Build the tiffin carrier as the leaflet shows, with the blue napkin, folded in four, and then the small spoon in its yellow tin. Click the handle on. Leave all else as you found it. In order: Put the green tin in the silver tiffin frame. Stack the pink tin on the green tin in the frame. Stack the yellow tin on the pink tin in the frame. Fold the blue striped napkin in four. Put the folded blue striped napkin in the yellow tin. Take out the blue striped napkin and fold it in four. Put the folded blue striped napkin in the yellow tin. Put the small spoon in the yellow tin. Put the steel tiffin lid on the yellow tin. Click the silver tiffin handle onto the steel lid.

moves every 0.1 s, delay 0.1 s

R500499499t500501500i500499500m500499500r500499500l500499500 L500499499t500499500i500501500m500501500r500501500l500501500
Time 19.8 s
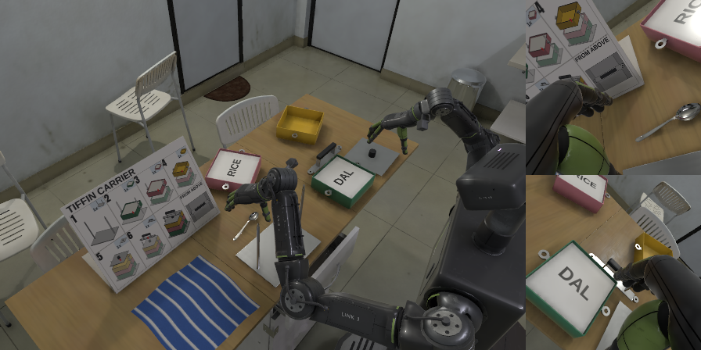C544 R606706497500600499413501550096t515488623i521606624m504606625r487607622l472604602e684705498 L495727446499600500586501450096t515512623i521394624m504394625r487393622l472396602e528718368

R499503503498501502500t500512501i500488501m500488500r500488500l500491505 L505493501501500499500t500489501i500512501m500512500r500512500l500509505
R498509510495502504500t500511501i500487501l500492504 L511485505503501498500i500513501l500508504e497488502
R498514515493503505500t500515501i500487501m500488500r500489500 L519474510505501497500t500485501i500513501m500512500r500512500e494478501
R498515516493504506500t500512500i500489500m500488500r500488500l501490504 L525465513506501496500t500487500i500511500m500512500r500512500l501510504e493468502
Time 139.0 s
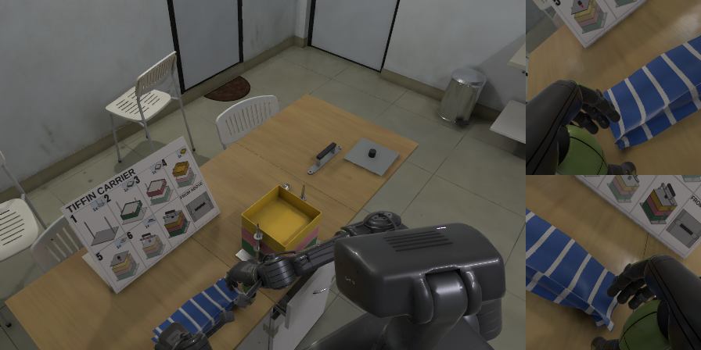C544 R489748387496600495427500568048t515515624i521578625m504579625r487579622l472581609e580698404 L456747351505600505573500432049t515485625i521422625m504421625r487421622l473419609e422680276

R501499500
hold
R502497500
R506488502 L502498502500504500500
R510477504501501501500 L502498505500508500500
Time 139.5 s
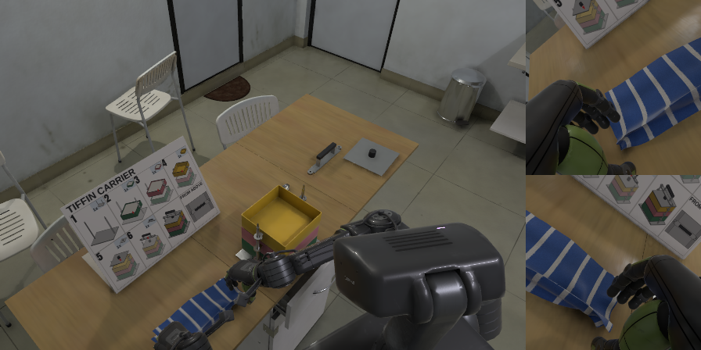C544 R490747387496600495427500568048t515515624i521578625m504579625r487579622l472581609e581697405 L456747351505600505573500431048t515485625i521422625m504421625r487421622l473419609e422680275

R514466506 L502498508501512500500
R518458508501502501500e512478511 L503499510501515500500
R520455509e515475512 L503499510500517500500
R522456510501502500500e515476510 L503499510500518500500
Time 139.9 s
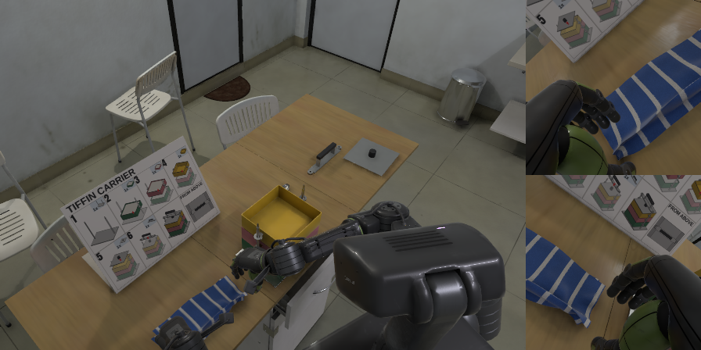C544 R496732390494600497428498570048t515515624i521578625m504579625r487579622l472581609e586689409 L456747355506600504558500419048t515485625i521422625m504421625r487421622l473419609e422678274

R526459512502502500500e521478509 L503498511500518500500
R531463514502503501500e528479507 L504498510500518500500
R536469517502504501500 L504498510501518500500
R539475520502504500500 L503499510501518500500
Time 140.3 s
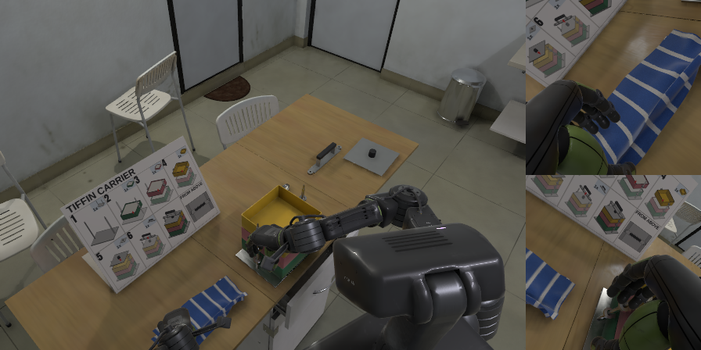C544 R507716396493600500431495572048t515515624i521578625m504579625r487579622l472581609e598680412 L457747359506600502534500406048t515485625i521422625m504421625r487421622l473419609e421676274

R542482520502503500500 L503499510500518500500
R543486521502504501500 L503499510500518500500
R545489522503504501500 L503498510500518500500
R545491522503504501500e552488485 L503498510500518500500e499491512
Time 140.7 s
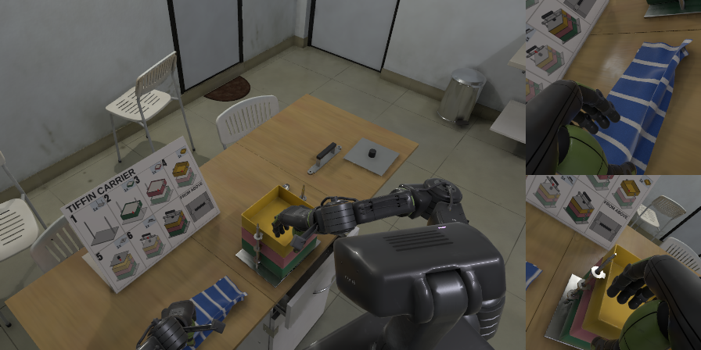C544 R524708406492600504436492576048t515515624i521578625m504579625r487579622l472581609e619676409 L458747364507600500508500400048t515485625i521422625m504421625r487421622l473419609e421674276

R545492522503504501500 L503499510500518500500
R545492522503504501500 L503499510501518500500
R545492522503505501500 L502499509501518499500
R545492521503505501500 L502498510500518500500
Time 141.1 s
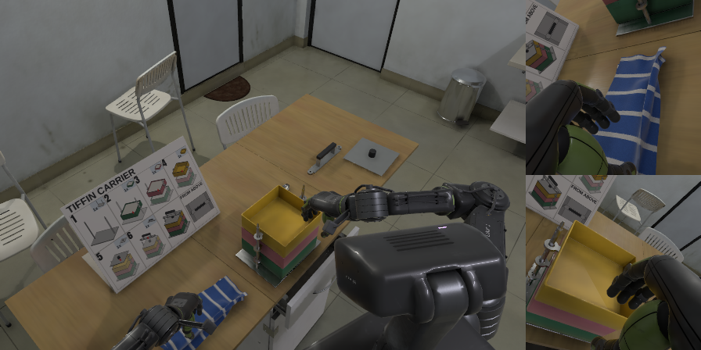C544 R543705416491599509441487579048t515515624i521578625m504579625r487579622l472581609e641671399 L460747368507600499481500402048t515485625i521422625m504421625r487421622l473419609e420670282

R545492521502504500500 L502498510500518500500
R545492522502504500500 L503499510500518500500
R544492522503504501500 L503499510500518500500
R544492521503504501500 L503498510501519500500
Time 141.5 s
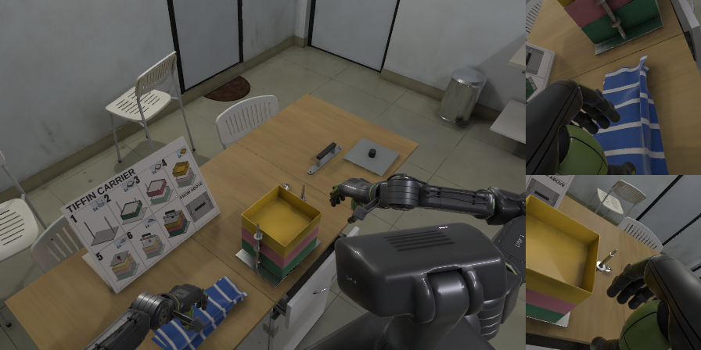C544 R562702426490599513446484583048t515515624i521578625m504579625r487579622l472581609e658665384 L460747373506600496456500410048t515485625i521422625m504421625r487421622l473419609e421669289

R542492520503504501500 L503499509501518500500
R538493518503504501500 L502499509500516500500e503503518
R531494514502503501500 L501499508500513500500
R522495510501502500500 L501499505500510500500
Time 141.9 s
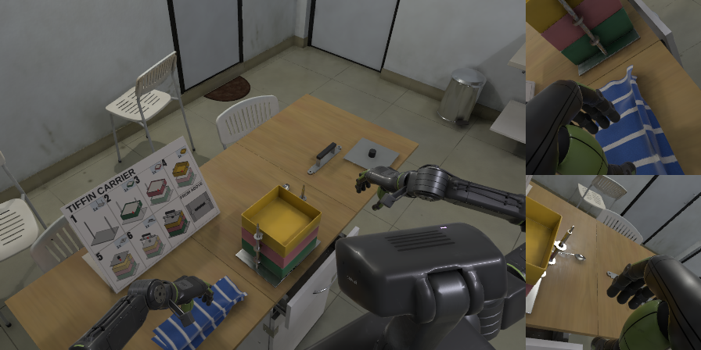C544 R579699435489598517451480585048t515515624i521578625m504579625r487579622l472581609e666660371 L461747377505600495435500424048t515485625i521422625m504421625r487421622l473419609e422671296

R511497504
L500499500
hold
hold
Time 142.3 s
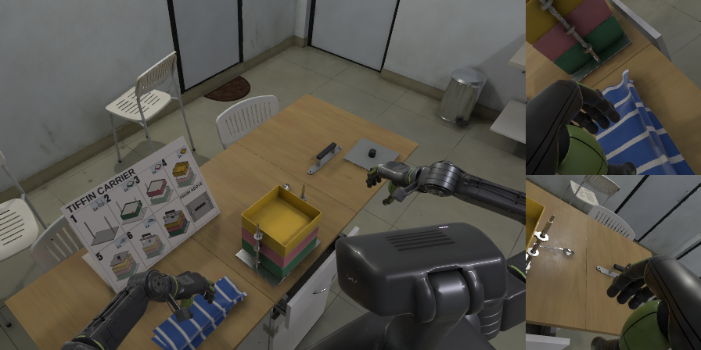C544 R584699437490598518452479585048t515515624i521578625m504579625r487579622l472581609e667659369 L462747378505600495430500429048t515485625i521422625m504421625r487421622l473419609e422672298

R500498499
hold
L500499498
L499500498
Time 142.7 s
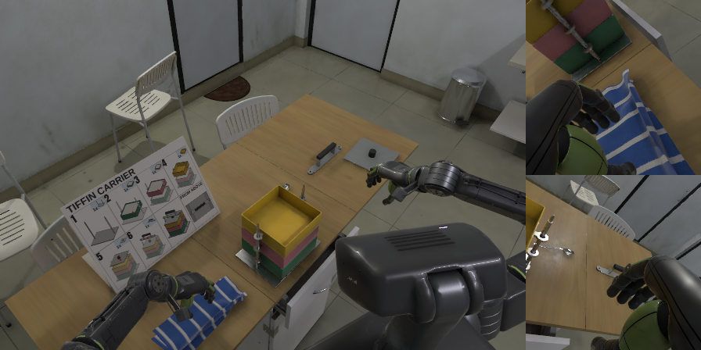C544 R584699437490598518452479585048t515515624i521578625m504579625r487579622l472581609e667659369 L462747378505600495430500428048t515485625i521422625m504421625r487421622l473419609e422672298

L499500498
hold
hold
L500507499
L500515500
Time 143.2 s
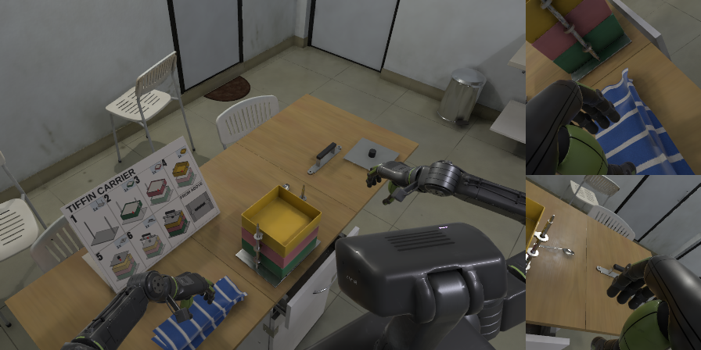C544 R584699437490598518452479585048t515515624i521578625m504579625r487579622l472581609e667659369 L461747378505600495430500428048t515485625i521422625m504421625r487421622l473419609e422673298

L499523500
L499525501
L499522500
L500516500
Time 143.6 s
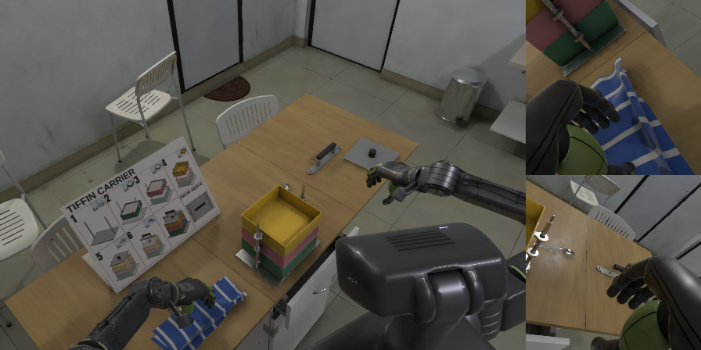C544 R584699437490598518452479585048t515515624i521578625m504579625r487579622l472581609e667659369 L461757379505600495430500429048t515485625i521422625m504421625r487421622l473419609e424678300

L500508500501499500500
hold
hold
hold
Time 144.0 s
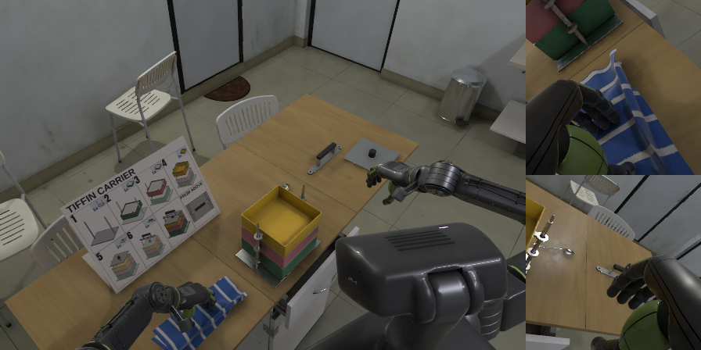C544 R584699437490598518452479585048t515515624i521578625m504579625r487579622l472581609e667659369 L461760379505600496431500428048t515485625i521422625m504422625r487421622l473419609e424680300

L500501499
hold
hold
L499502499m499500501
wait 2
Lt500495500i500505500m500505501r500506500l500505500
Lm500505500
L499503498i500505500m500505500l500505500
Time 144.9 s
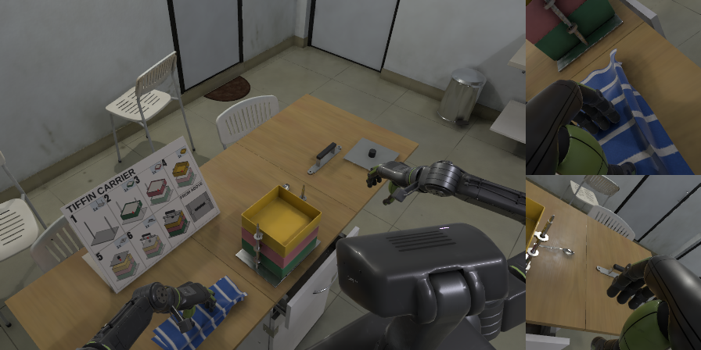C544 R584699437490598518452479585048t515515624i521578625m504579625r487579622l472581609e667659369 L461760379505600496431501428044t515483625i521424626m504424625r487424622l473422609e424680300

Lt499495500i500505500m500505500r500506500l500505500
Li500505500m500505500r500506500l500505500
L500502498t499495500i500505500r500506500l500505500
Lt500494500i500506500m500504501r500506500l500505500
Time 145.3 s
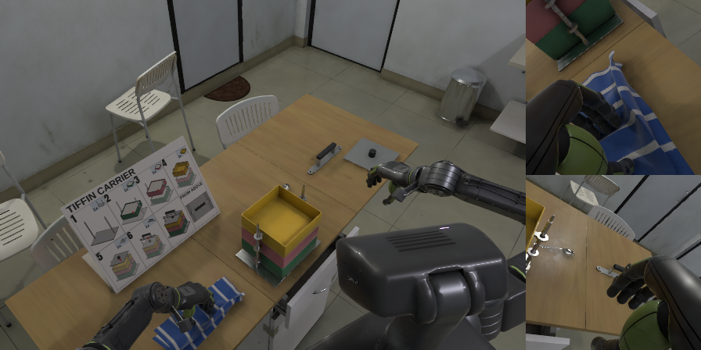C544 R584699437490598518452479585048t515515624i521578625m504579625r487579622l472581609e667659369 L461760379505600496431500428035t515480625i521431626m504430625r487431622l473428609e424680300

Lt500494500i500506500m500504501r500506500l500505500
Lt500494500i500506500m500505501r500506500l500505500
Lt500493500i500506500m500505500r500506500l500505500
Lt500493500i500506500m500505500r500506500l500505500
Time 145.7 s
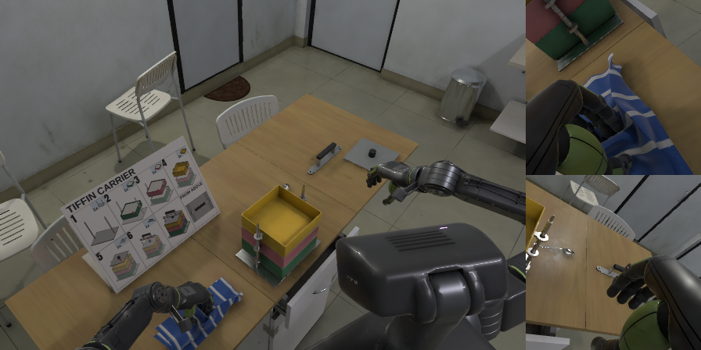C544 R584699437490598518452479585048t515515624i521578625m504579625r487579622l472581609e667659369 L461760379505600496431500428023t515475625i521437626m504435625r487438622l473434609e424680300

Lt500493500i500506500m500505500r500506499l500505500
Lt500492499i500506500m500505500r500506499l500505500
Lt500492499i500506500m500505500r500506500l500505500
Lt500491499i500507499m500505500r500505500l500505500
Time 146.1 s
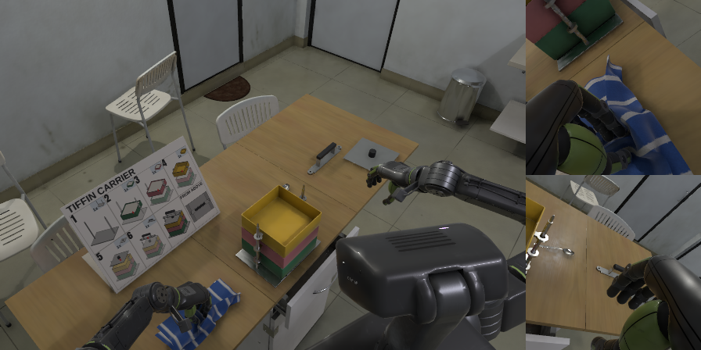C544 R584698437490598518452479585048t515515624i521578625m504579625r487579622l472581609e667659369 L461760379505600496431500428011t515468625i521444626m504441625r487446621l472440609e424680300

Li500507499m500505500r500505500l500505500
Lt500495500i500506499m500505500r500505500l500505500
Lt500494500m500505500l500505500
Lt500492500m500505500l500505500
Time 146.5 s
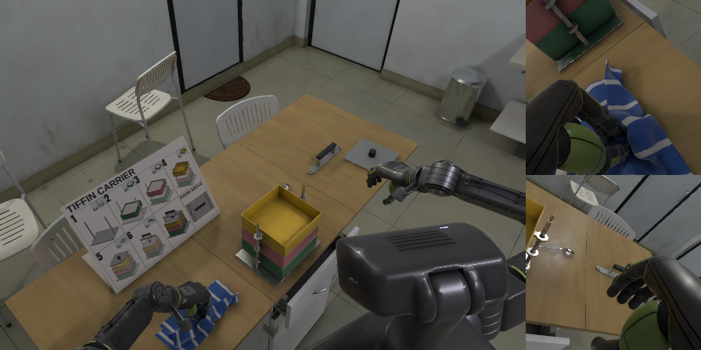C544 R584699437490598518452479585048t515515624i521578625m504579625r487579622l472581609e667659369 L461760379505600496431501428002t515464625i522450626m504445626r487452622l472446609e424680300

R499499499 Lt500492498i499504499m500502499l500504500
Lt501486495i499508497m500503498
Lt502481492i498512495m500505497
hold
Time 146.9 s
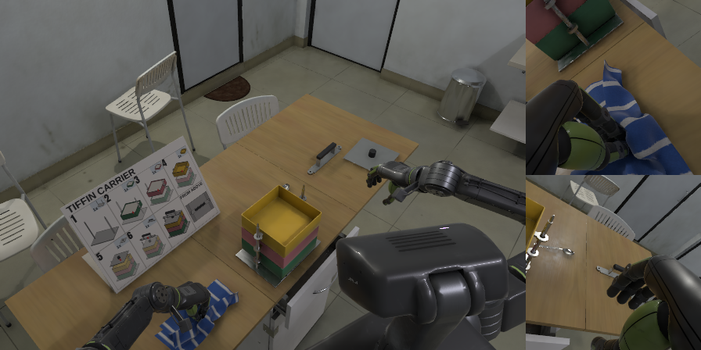C544 R584699437490598518452479585048t515515624i521578625m504579625r487579622l472581609e667659369 L461760379505600496431500428000t515463626i522450625m504448625r487453622l472451609e424680300

Lt502480493
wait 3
L499494498
L499485498
L499474499
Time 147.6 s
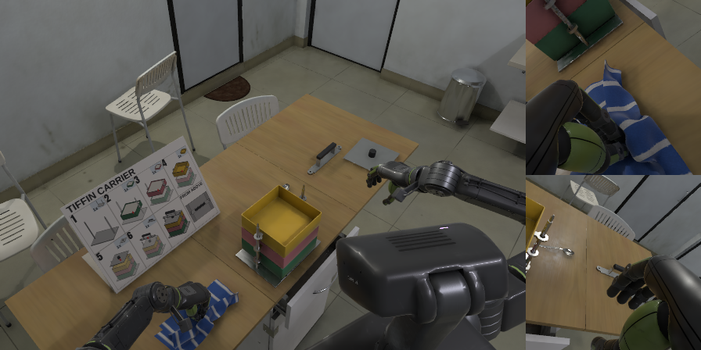C544 R584699437490598518452479585048t515515624i521578625m504579625r487579622l472581609e667659369 L461759379505600495431500428000t513463625i521452625m504450624r487453622l472451609e424678299

L500467499
L500460499
L500455499e496478494
L499453499e497477495
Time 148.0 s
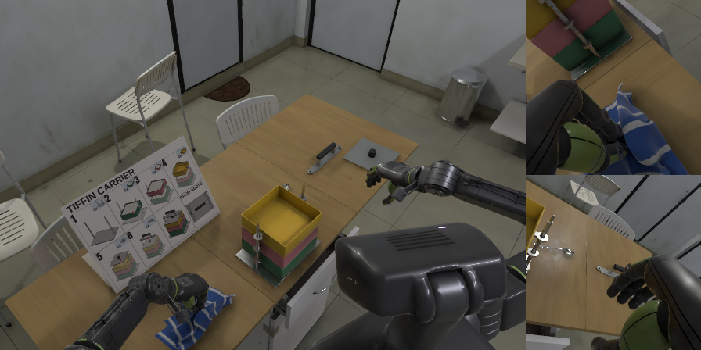C544 R584699437490598518452479585048t515515624i521578625m504579625r487579622l472581609e667659369 L461744379505600496431500428000t513463625i521452625m504450624r487453622l472451609e422671296

Re500502501 L495454498500498500500
L484457493500493500500
L473462487499488500500
L464464484500485501500
